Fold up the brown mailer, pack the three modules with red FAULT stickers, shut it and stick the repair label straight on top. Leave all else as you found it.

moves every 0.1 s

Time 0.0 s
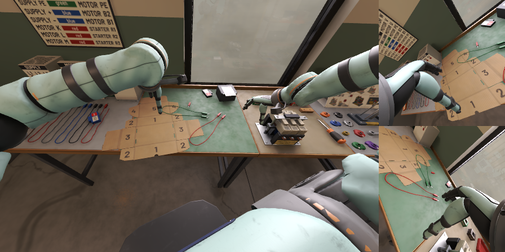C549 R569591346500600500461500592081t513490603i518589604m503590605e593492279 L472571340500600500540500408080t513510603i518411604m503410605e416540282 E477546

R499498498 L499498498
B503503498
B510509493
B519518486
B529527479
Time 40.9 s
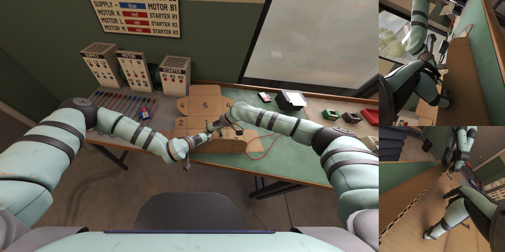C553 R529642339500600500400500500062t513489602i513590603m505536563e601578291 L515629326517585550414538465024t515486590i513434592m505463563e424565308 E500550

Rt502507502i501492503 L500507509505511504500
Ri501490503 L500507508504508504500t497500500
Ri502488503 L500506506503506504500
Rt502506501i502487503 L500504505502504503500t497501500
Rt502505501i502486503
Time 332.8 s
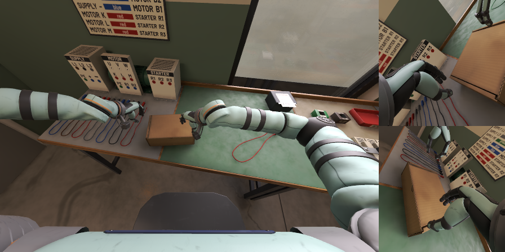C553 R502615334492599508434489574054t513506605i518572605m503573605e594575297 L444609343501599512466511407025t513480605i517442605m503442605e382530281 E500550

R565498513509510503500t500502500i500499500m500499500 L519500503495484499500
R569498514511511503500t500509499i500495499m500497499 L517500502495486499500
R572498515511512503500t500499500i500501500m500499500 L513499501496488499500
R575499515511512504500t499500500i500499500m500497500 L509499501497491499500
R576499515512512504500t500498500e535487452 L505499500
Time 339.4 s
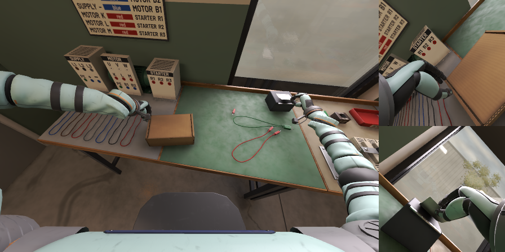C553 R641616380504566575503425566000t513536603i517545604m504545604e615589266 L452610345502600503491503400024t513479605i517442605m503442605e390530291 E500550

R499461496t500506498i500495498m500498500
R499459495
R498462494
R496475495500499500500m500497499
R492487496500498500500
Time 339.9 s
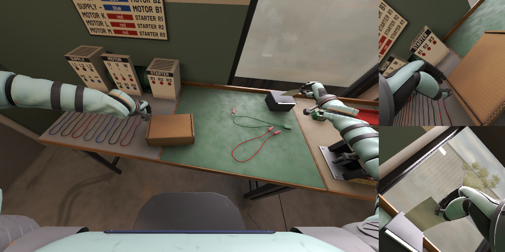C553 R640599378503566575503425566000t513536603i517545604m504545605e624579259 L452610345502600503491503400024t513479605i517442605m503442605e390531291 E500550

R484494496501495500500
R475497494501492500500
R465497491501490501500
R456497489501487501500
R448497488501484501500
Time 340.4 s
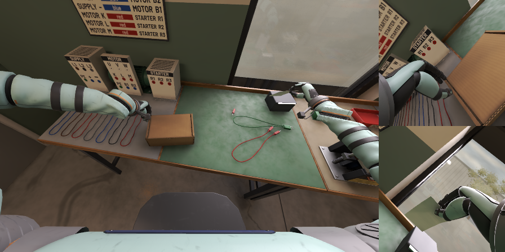C553 R622598374489565576492424564000t513536603i517545604m504545605e626579255 L452610345501600503491503400024t513479605i517442605m503442605e390530291 E500550

R443498487501482501500
R439498486501481501500
R435498485501480501500e498503501
R433498485501479501500e497503506
R433498485501479501500e496502511
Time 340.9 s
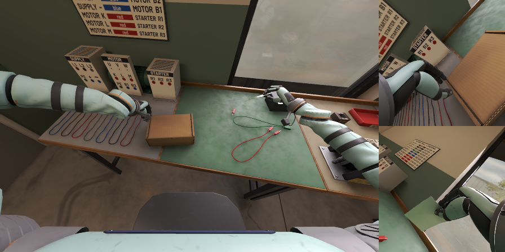C553 R587598367462563568471422556000t513536603i517545604m504545605e626579254 L452610345502600503491503400024t513479605i517442605m503442605e390530291 E500550

R434498486501479501500e494502514
R435498487501480501500e492502518
R439498487501481501500e491503520
R443498488501482501500e489503521
R447498489500483501500e488503522
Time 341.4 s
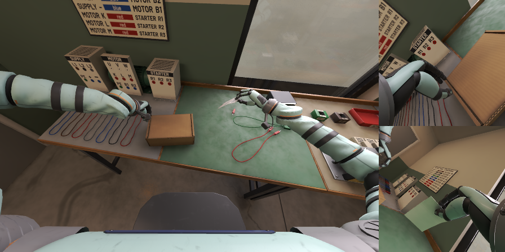C553 R553598360440561551455421542000t513536603i517545604m504545605e622581262 L452610345502600503491503400024t513479605i517442605m503442605e391531291 E500550

R450498489500484501500e487503523
R450500489501485501500e485504524
R450501490501485501500e482504525
R449501490501484501500e478505526
R448502489501484501500
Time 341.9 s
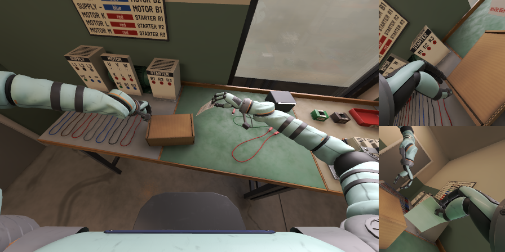C553 R525599354426559532447419526000t513536603i517545604m504545605e613584275 L452610345502600503491503400024t513479605i517442605m503442605e391531291 E500550

R449503489501485500500
R450503489501485500500
R452502490500485501500
R454503490500486501500
R457503490501487500500
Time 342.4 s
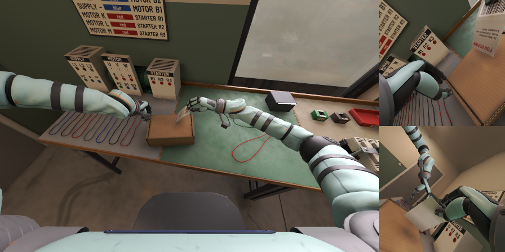C553 R498602348419558511443418509000t513536603i517545604m504545605e597586289 L452610345502600503491503400024t513479605i517442605m503442605e391531291 E500550

R460503491501488500500
R464502492501490500500
R469501493500491500500
R475501494500493500500
R481500495501495501500
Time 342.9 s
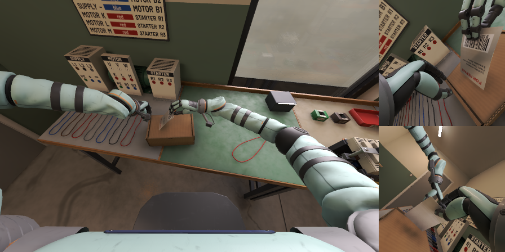C553 R480604344418557497443418499000t513536603i517545604m504545605e581586297 L452610345502600503491503400024t513479605i517442605m503442605e391530291 E500550

R490499497501497500500
R498499498500499500500t499507498
hold
R501498499
R501499499
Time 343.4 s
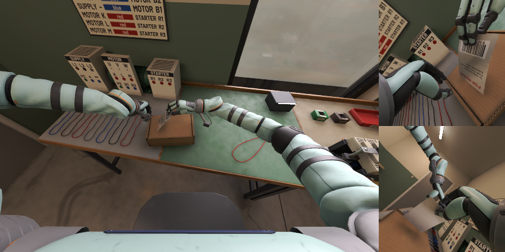C553 R479604344418557496443418497000t513536604i517545604m504545605e578586298 L452610345502600503491503400024t513479605i517442605m503442605e391531291 E500550

R503504499
R506509499
R508512499
R509514499
R509513499
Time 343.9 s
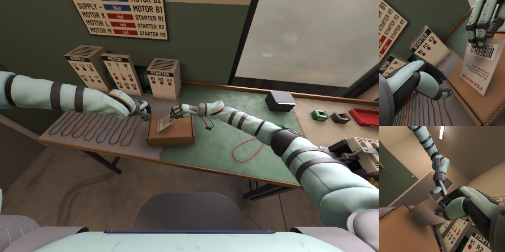C553 R482610344418557496443418497000t513536604i517545604m504545605e578588296 L452610345502600503491503400024t513479605i517442605m503442605e391531291 E500550

R509512499
R509512499
R509511499
R508509500
R506507499
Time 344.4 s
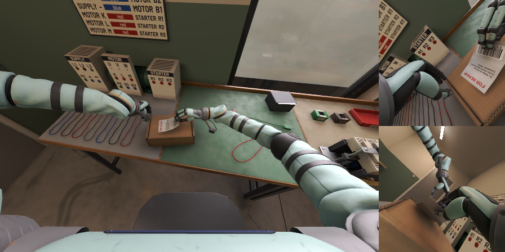C553 R486617344418557496443418497000t513536604i517545604m504545605e578591295 L452610345502600503491503400024t513479605i517442605m503442605e391531291 E500550

R504505499
R503503499
R502501499
hold
hold
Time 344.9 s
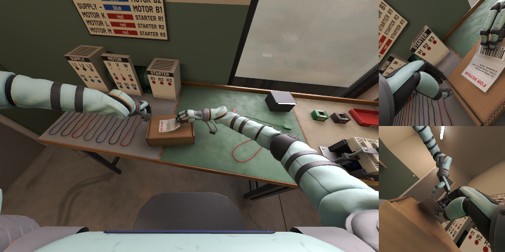C553 R487619344418557496443418497000t513536604i517545604m504545605e578591294 L452610345502600503491503400024t513479605i517442605m503442605e391531291 E500550

hold
hold
R502499498
hold
R502498498t500508497
hold
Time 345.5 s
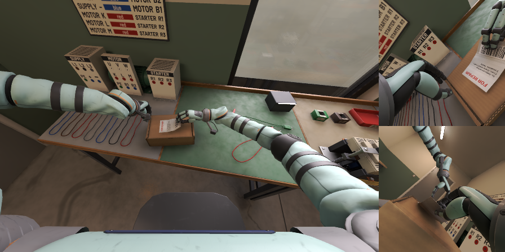C553 R488619344418557496443418497000t513536604i517545604m504545605e579591294 L452610345502600503491503400024t513479605i517442605m503442605e391531291 E500550

R500498499
hold
L506501499
L515506498
L522510498
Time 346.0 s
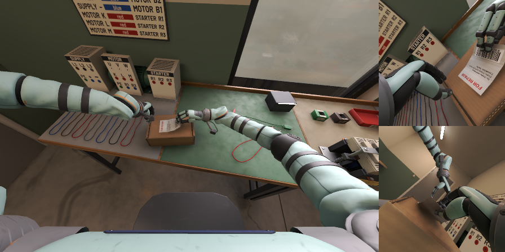C553 R488619344418557496443418497000t513536604i517545604m504545605e579591294 L456613345502600503491503400024t513479605i517442605m503442605e393532293 E500550

L524512499500500500500e521508518
L522513499e519510516
L517513499e514512512
L512512499
L508511498
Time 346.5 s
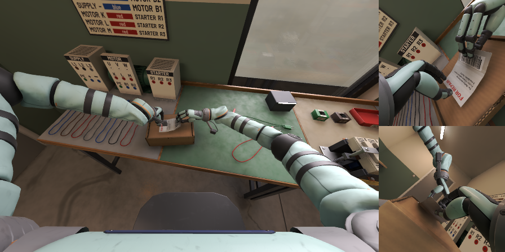C553 R488618344418557496443418497000t513536604i517545604m504545605e579591294 L465620344502600503491503400024t513479605i517442605m503442605e401537300 E500550

L505509499
L503506499
L504503499
L507502499
L513501499
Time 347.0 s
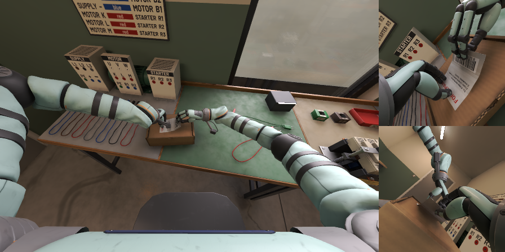C553 R488618344418557496443418497000t512536604i517545604m504546605e579591294 L468623345502600503491503400023t512479604i517443605m503442605e404540302 E500550

L519501500t501501500i501499500
Rt500504498i500497499m500498499 L521501500
Rt499500500i500499500m500499500 L518501500
Rt500499500i500501500m500501500 L513501500i501497501
R501498499t500499500i500502500m500502500 Lt501500500
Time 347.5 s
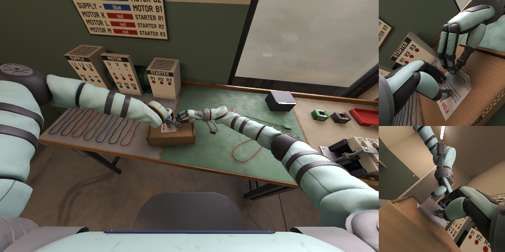C553 R488619344418557496443418497000t512533604i518546605m504546606e579591294 L476622345502600503491503400024t511480604i518443605m503442605e411541306 E500550

Rt500499500i500503500m500503500 Li501497501
Rt500499499i500503500m500503500 Lt502500500
R501499499i500501500 Li500498501
Ri500499500
Ri500499500m500501500 Lt502500501
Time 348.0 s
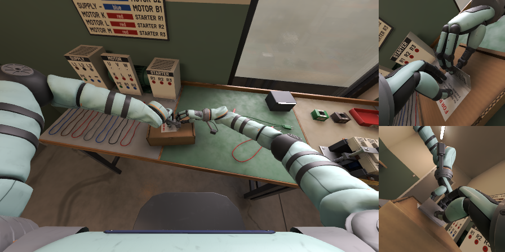C553 R488619344418557496443418497005t512531604i518548605m504549606e579591294 L477622345502600503491503400024t513480604i518443606m503442605e411542306 E500550

Lt500499500
Rt501496500i500504500m500504500 Lt499500500i500497500
R501499499t501494500 Lt499500500
R502499499t501491501i500506501m500505500 Lt499500500
R502500499t501491501i500505501
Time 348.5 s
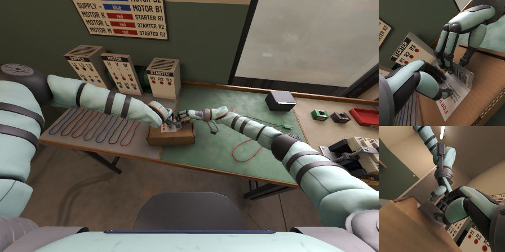C553 R488619344418557496443418497015t512526604i518552605m504554605e579591294 L477622345502600503491503400024t513479604i518442605m503442605e411542306 E500550

R503500499t502492501i500504501m500503500 L501501499
R505500499t502493500 L503501499
R507499500t502495500i500502500 L504501499
R510498500t502498500 L505501499
R512497500 L506501499i500499500
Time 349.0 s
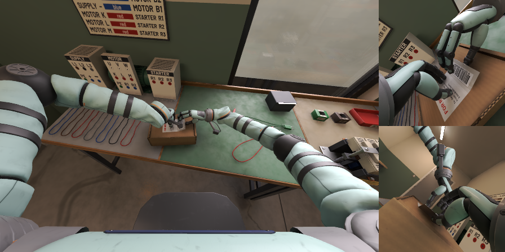C553 R492619344418557496443418497024t513519604i518556606m504556606e581591294 L479622345502600503491503400025t513479605i518441605m503442605e413542306 E500550

R512497500 L505501499
R509497500t501500500 Li499500500
Rt500501500 Li500501500
Rt499503500 Lm501499501
R500499499
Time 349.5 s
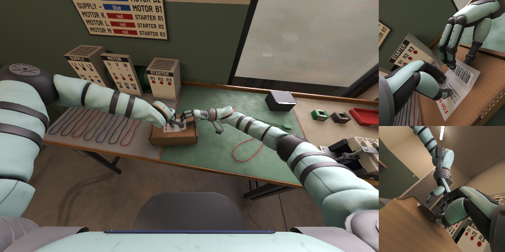C553 R494619345418557496443418497024t513520604i518556606m504556606e582591293 L479622345502600503491503400024t513479604i518441605m504443605e413542307 E500550

hold
L500501499i500501500m500499501
Rt500501500 Li500501500
R499499499 Lt499500500
Li500501501
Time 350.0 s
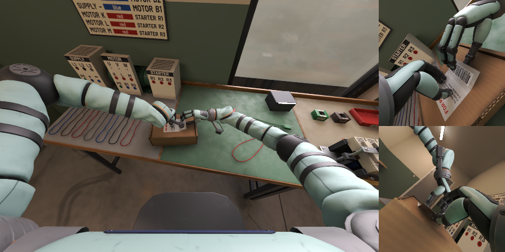C553 R494619344418557496443418497022t513522604i518556606m504556606e582591293 L480622345502600503491503400024t513479605i518442605m504443605e413542307 E500550

Lt499500500
Li500501500m500498501
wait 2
R504498500 L503502499
R507498500 L507502500499501500500t501500500e508500503
R509499500 L509502500e509500503
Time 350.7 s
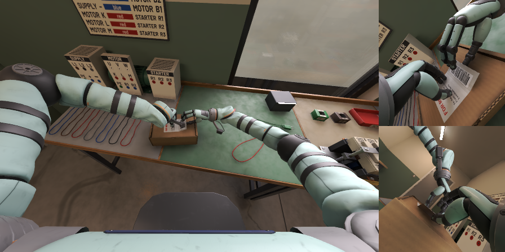C553 R496619345418557496443418497022t513522604i518556606m504556606e584591293 L481623346502600503491503400023t511479604i518443605m504443605e415542308 E500550

R511499500 L510502500m499497501e509502503
R512498499 L511502500
R512497499 L511502499i500499500
R510496500 L511502499t502500500i500498500m500497501
R508497500 L509502499
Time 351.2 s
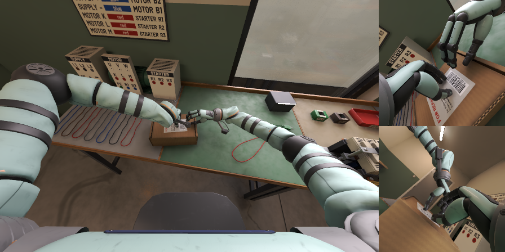C553 R501619345418557496443418497022t513522604i518556606m504556606e587590292 L486623346502600503490503401023t512479604i518443605m503443605e419543309 E500550

R505498500 Lm501497501
hold
Li500498500
hold
R502497499 L502502499t502500500
R510492500 L508502500
